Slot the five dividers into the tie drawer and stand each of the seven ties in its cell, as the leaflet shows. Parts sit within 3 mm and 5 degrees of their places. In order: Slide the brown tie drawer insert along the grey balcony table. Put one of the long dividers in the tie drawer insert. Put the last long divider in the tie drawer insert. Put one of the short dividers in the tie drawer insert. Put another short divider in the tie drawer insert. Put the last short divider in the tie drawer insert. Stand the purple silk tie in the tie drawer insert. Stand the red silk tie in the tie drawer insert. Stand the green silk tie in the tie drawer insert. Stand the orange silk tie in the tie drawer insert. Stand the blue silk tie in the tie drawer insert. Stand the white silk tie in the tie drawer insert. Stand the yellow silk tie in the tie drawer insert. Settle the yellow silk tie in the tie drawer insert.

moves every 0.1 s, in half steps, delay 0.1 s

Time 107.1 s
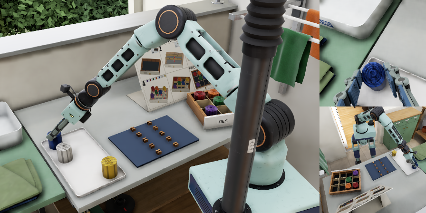C530 R407679514435575514523501597046e514567486

R513450506501504502497
R533434513501514502500
R556434521500522500500
R570442529499526498500
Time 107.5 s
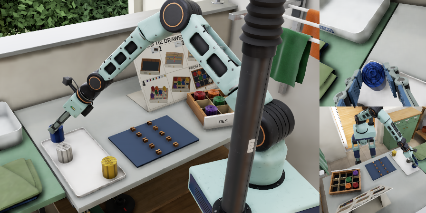C530 R411670515435574518528501596045e518559482

R580456535499528498500
R591472538500530500500
R597486541500530500500
R600494542500530500500
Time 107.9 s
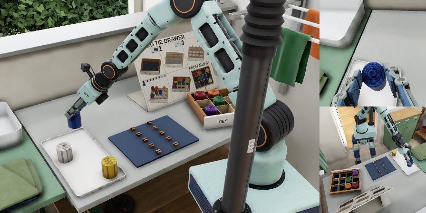C530 R428660522440574530547501588045e524546472

R603498542499530498500
R599500540499530498500
R603500542499530498500
R600500542500530500500
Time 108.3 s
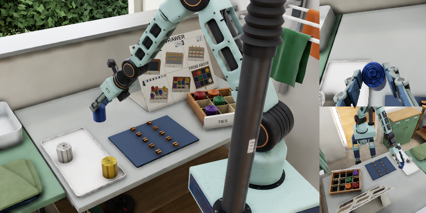C530 R450659532449575543565502576045e529540466

R600500542502530499500
R599502540501528497500
R602500541499530498500
R603500542499530498500
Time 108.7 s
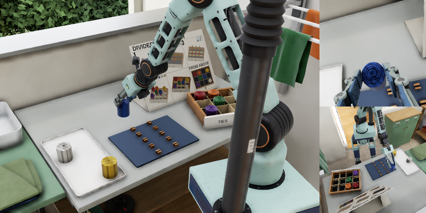C530 R472659540459575553580502560045e532537463

R602500541500530500500
R602500541500530500500
R605500541499530498500
R600500542501530497500
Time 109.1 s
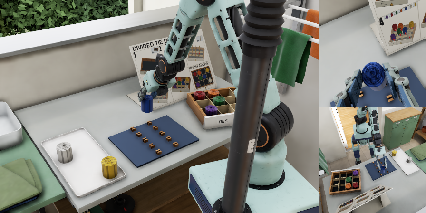C530 R495660550472575560591502540045e535535462

R602500541502530499500e493504504
R601500539500530500500e497504506
R602500541500530500500e501506513
R602500541499530498500e501508518
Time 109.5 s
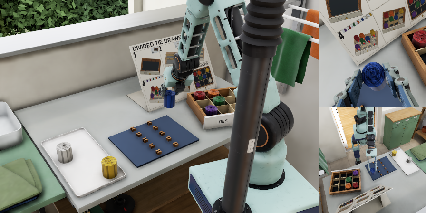C530 R517660558486575564598502519045e536535464

R602500541499530498500
R601500539502530499500
R601500539502530499500
R601500539499530498500
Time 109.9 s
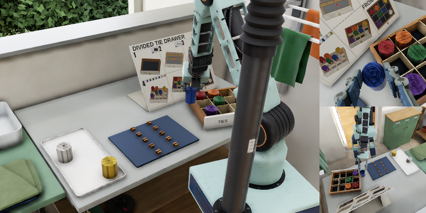C530 R539660567501575566600502497045e537537469

R601498539500528500500
R603498538502530499500
R603500538502530499500
R599500540499530498500
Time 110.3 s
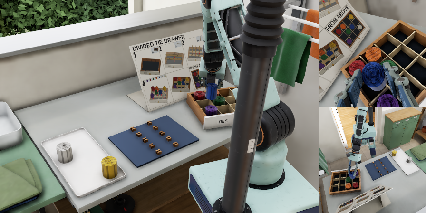C530 R561660576515576564597502475045e538540475

R598502538499528498500
R574512529502522499500
R550522519502514499500
R527518510502508499500
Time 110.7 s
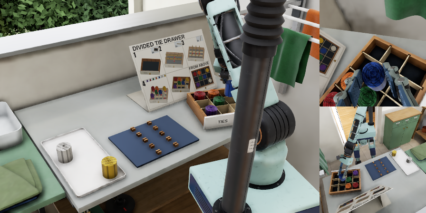C530 R581661584528576559590501456045e539547484

hold
hold
hold
R497518499502500496500
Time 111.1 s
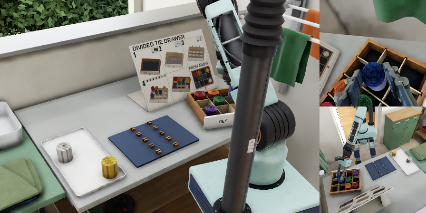C530 R584663585530575558588501453045e538549487

R496536498503500494500
R496548498
R497546499502500499500
R500544500
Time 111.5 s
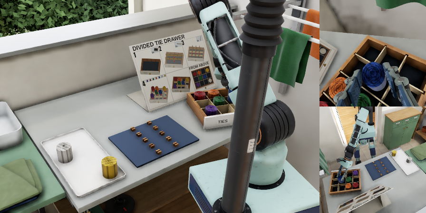C530 R583670585533574559588499453045e535554490

R499540498
R500528500
R500518500
R500510500
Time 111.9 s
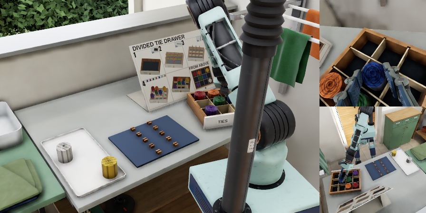C530 R584678585533573560588500452045e535559494

hold
hold
R499504498498500501523
hold
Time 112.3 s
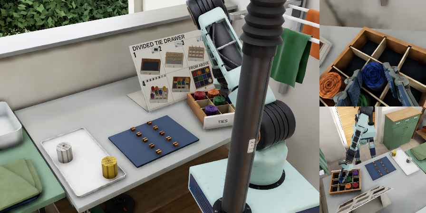C530 R584679585533573560588500452045e535559495

hold
hold
hold
hold
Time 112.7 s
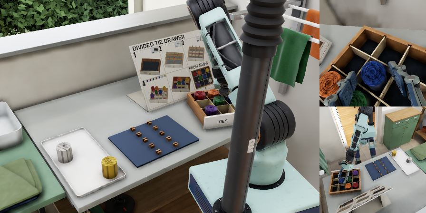C530 R583679585532574560588500452068e535559495

R499482498
R496452498
R476442486500494500500
R440458468499482498500
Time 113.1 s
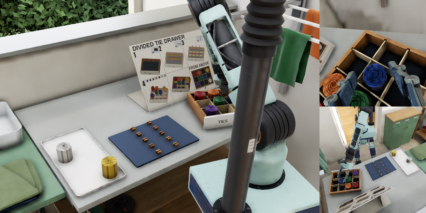C530 R583673584532573560588500453068e535556492

R418482453499476498500
R406496448500474500500
R403502447500474500500
R405502446498474501500
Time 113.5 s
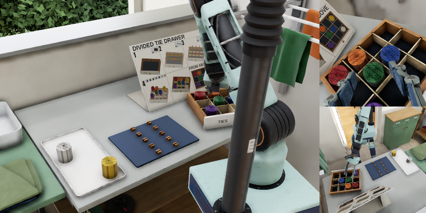C530 R565669574521573565595499470068e533547481

R402504446498472501500
R406502448498474501500
R406502448497474499500
R402504446497472499500
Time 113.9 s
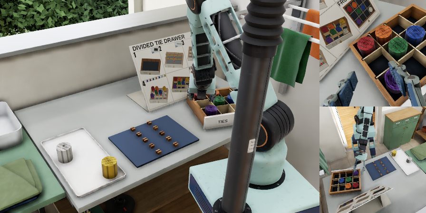C530 R544669562508574567599499489068e531542473

R405504446498472501500
R406502448498474501500
R403502447498474501500
R402502446498472501500
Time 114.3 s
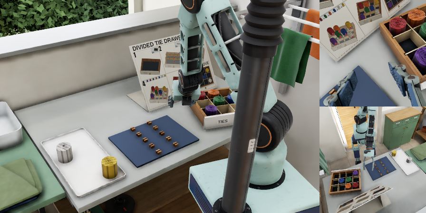C530 R523670550494575566600499510068e528540465

R404504445498472501500
R405502446498474501500
R402502446498474501500
R404502445498472501500
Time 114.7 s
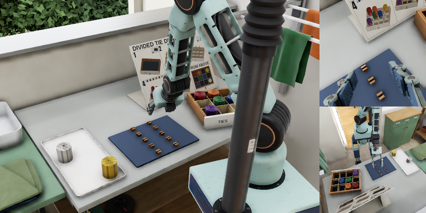C530 R502670538481575563595499530068e524539458

R405502446500472500500
R405502446500474500500
R403502443498474501500
R406502445498472501500
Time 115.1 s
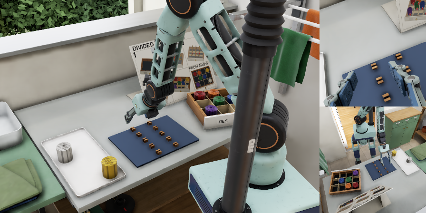C530 R481671526469575558588499548068e520539452

R404502445498472501500
R405502446498472501500
R403502443498472501500
R406502445498474501500
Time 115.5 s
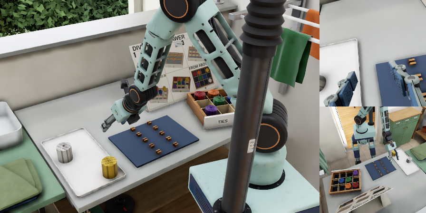C530 R460671514458576549576500565068e517540449

R404500445498472501500
R406502445498472501500
R407502447498474501500
R410502448498474501500
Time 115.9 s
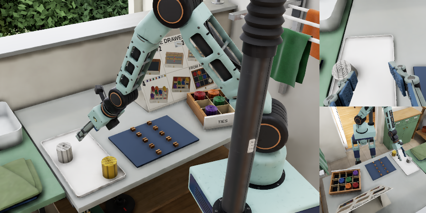C530 R439672502449576539561501579068e513543447

R423500454498478501500
R445500469500484500500
R467500479500488500500
R486500492
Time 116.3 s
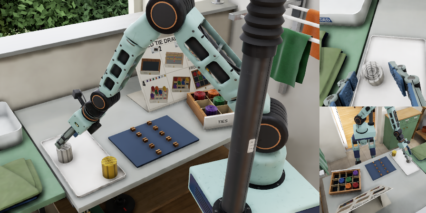C530 R424672493444577531549501587068e509547448

R500500500
hold
hold
R492514507
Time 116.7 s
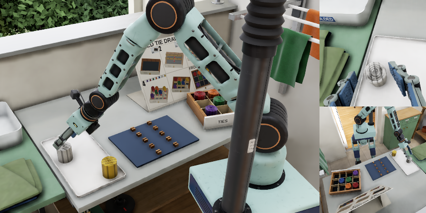C530 R423672493443577530548501588068e509547449

R485528511
R487536510
R495532503
R500520500
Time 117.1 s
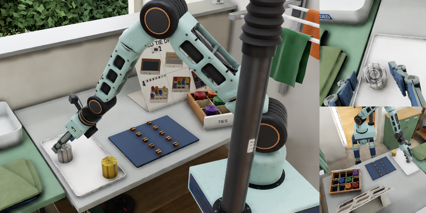C530 R421678494443577530548501588068e506551451

hold
hold
hold
R498500501500500500475
hold
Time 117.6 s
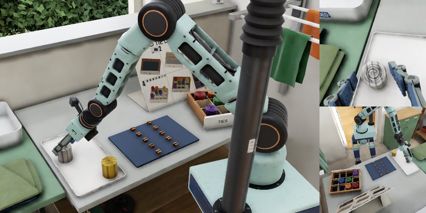C530 R421679494443577530548501588068e504553451

hold
hold
hold
hold
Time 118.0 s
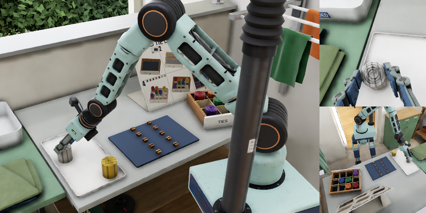C530 R421679494443576530548501588048e504553451

hold
hold
R503486501500500500496
R508460502500502500500
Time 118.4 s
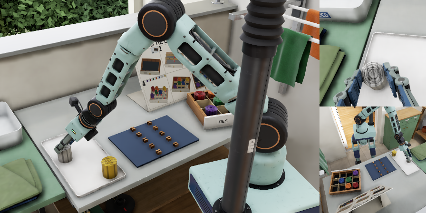C530 R421679494443577530548501588046e504553451

R525438511500506500500
R546432520500512500500
R564438530500516500500
R574448541500518500500
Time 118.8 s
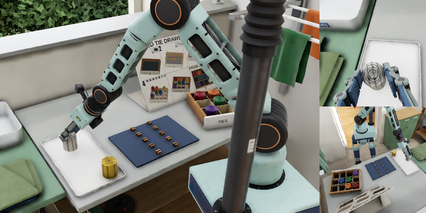C530 R428666497445576534553501585045e511545448

R578464552500520500500
R584480562499520498500
R584494567499520498500
R586500570500520500500
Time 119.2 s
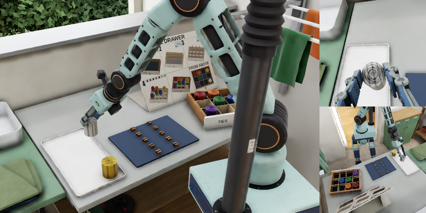C530 R446660509450577541564501576045e522537447

R589500571500520500500
R589500571500520500500
R586500570500520500500
R586500570502520499500
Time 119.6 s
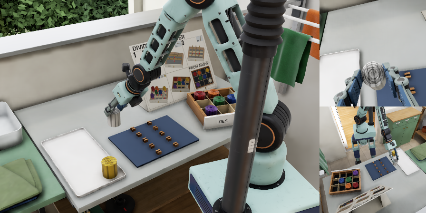C530 R465660524456577547575502566045e529535454

R586500570501520497500
R587500568499520498500
R587500568500520500500
R588500569500520500500
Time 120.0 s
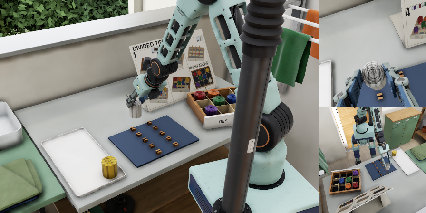C530 R483660540464577553584501554045e535534460

R591500566500520500500
R593500562502520499500
R595500554502520499500
R600500549500520500500
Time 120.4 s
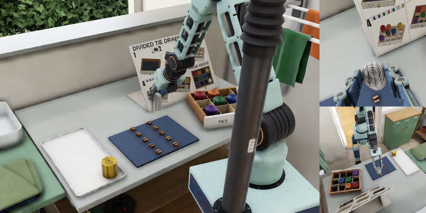C530 R503660553473577558591501541045e542534466

R603500542500522500500e524500514
R606498536499524498500
R605500527499524498500
R610500522502524499500
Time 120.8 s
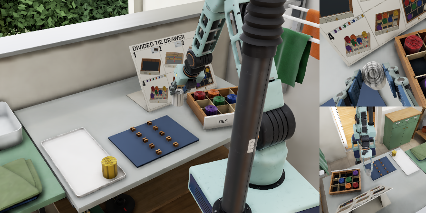C530 R526660562483577561597501526045e548534470

R611500517502524499500
R610500515500524500500
R608500516500522500500
R610500515499522498500
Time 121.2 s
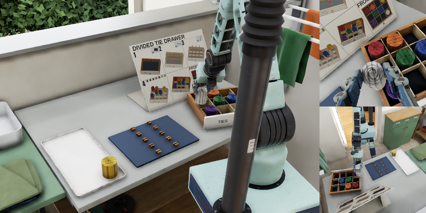C530 R550660566493577564600502508045e555534472

R612500514499524498500
R610498515500524500500
R608500516500524500500
R610500515500524500500
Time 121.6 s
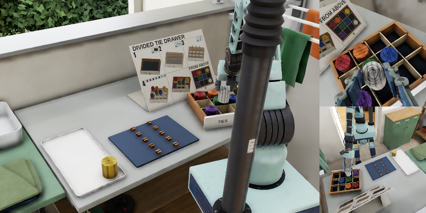C530 R573660570505577563600502491045e563534475

R612500514501524497500
R609498513501522497500
R595506512500520500500
R569520509500516500500
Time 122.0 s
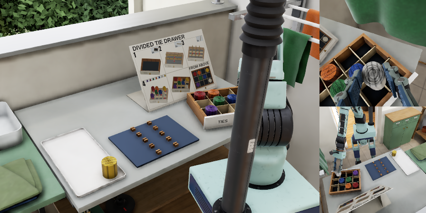C530 R597660573516577562597501474045e570536478

R540522505
R515510503501504497500
hold
hold
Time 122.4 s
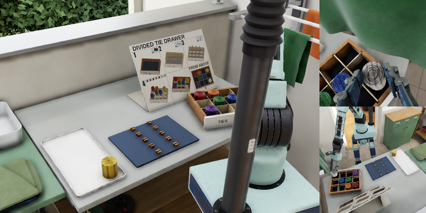C530 R605663574520577561595501469045e572539482

hold
R499518498501500502500
R496538498
R497548499
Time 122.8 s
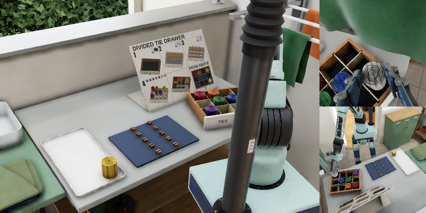C530 R604666574519577561595501468045e572540483

R497546499
R500540500
R500536500
R500526500
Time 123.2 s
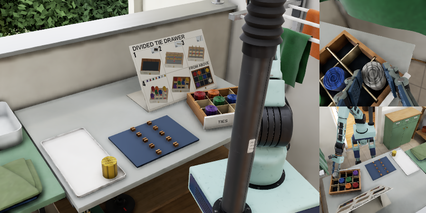C530 R604675574519577561595501468045e572546490

R500516500
R499508498
hold
R500502500
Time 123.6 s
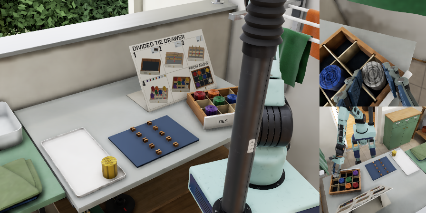C530 R604678574519577561595501468045e572548493

hold
R500502500500498500523
hold
hold
hold
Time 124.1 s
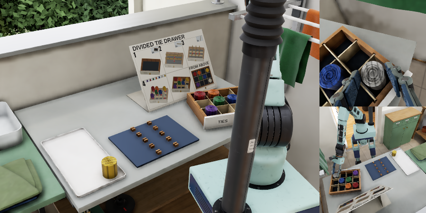C530 R604679574519577561595501469060e572548493

hold
hold
R500494500
R496468498
R489444493
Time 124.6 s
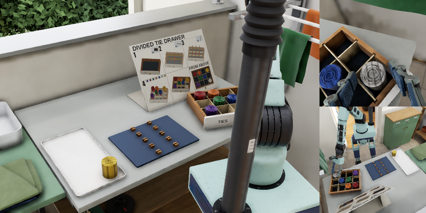C530 R604678574519577561595501469068e572548493

R457450477498496501500
R425472462498492501500
R407490454500490500500
R400500451500488500500
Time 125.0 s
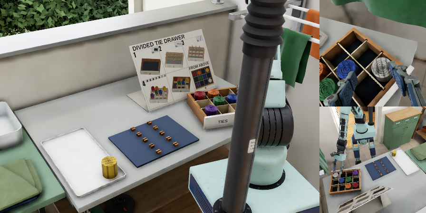C530 R595669569517577561596502472068e567540484

R399504449500488500500
R401504448500488500500e437488467
R402502450500488500500
R402504450498488501500
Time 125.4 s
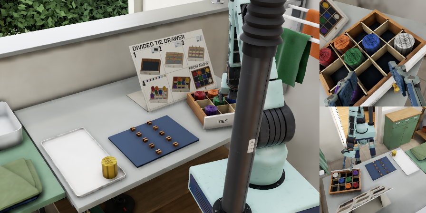C530 R574669558511577563598501481068e554537477

R402504450497488499500
R402502450500488500500
R398502448500488500500
R402504446498488501500
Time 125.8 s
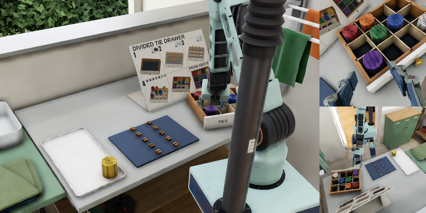C530 R553669547506577563599501489068e543535468

R405504444498488501500
R405504439498488501500
R408502435500488500500
R411502433500488500500
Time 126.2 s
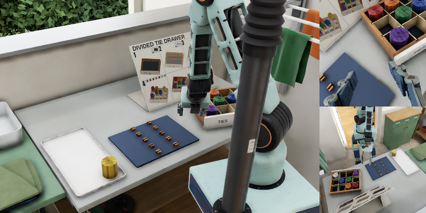C530 R532670534501577563600501498068e533534458

R415502431498488501500
R413504428498488501500
R416502426498490501500
R417502423498488501500
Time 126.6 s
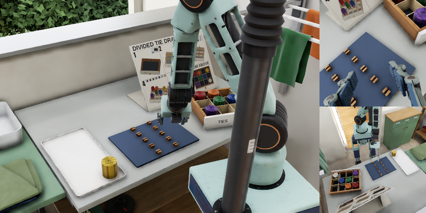C530 R513671519495578563600501507068e526534445

R419502424500488500500
R419504424500490500500
R416504422498488501500
R418502422499488503500
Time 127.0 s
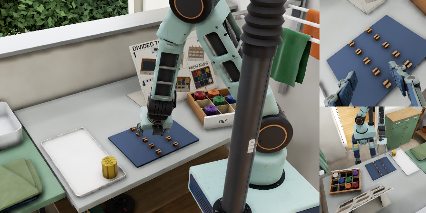C530 R496671502491578562599500514068e521536431

R420502426499490503500
R418502422498488501500
R420502426500488500500
R424502428500490500500
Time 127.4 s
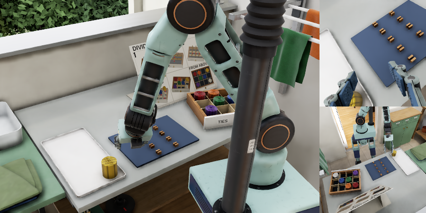C530 R478672485485578561597501523068e518537422

R435504438498492501500
R453502453498492501500
R475500477
hold
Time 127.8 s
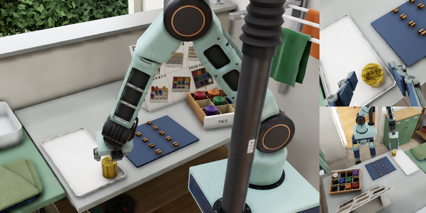C530 R464672472481578560596501529068e516540418

hold
hold
hold
hold
